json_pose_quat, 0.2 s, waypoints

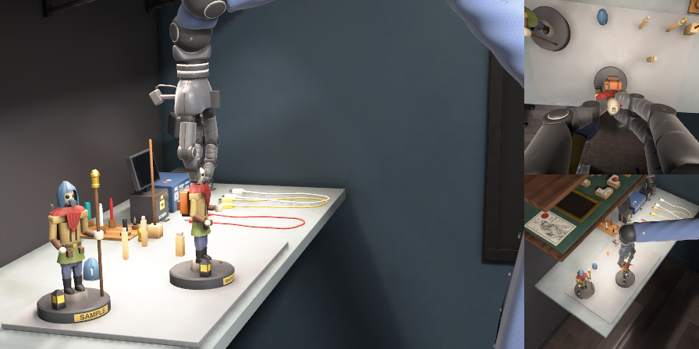R 816 -116 232, 1 -3 -100, 31 -95 3, 9, tips 0 -17 175, 15 14 177, -15 15 178. Base. Camera -166 1153 548, 54 -82 -20, -84 -55 -2
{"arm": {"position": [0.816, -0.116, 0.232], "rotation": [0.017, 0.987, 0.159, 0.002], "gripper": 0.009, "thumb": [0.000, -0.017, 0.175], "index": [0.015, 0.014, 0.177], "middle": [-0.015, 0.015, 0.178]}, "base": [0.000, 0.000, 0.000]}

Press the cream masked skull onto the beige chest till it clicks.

{"arm": {"position": [0.816, -0.116, 0.215], "rotation": [0.016, 0.987, 0.160, -0.001], "gripper": 0.000, "thumb": [0.000, 0.020, 0.153], "index": [0.015, -0.016, 0.162], "middle": [-0.015, -0.017, 0.162]}}
